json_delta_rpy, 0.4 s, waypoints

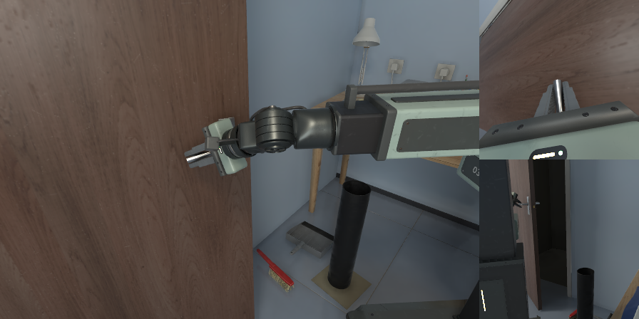R 800 -142 1005, 69 -53 -49, 31 -39 87, 18. Camera 691 476 1350, 0 -87 -50, -100 3 -4

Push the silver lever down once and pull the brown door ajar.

{"arm": {"position": {"x": -1.9, "y": 16.2, "z": -0.8}, "rotation": {"roll": 0.3, "pitch": -0.2, "yaw": -0.9}, "grip": 0.53}}
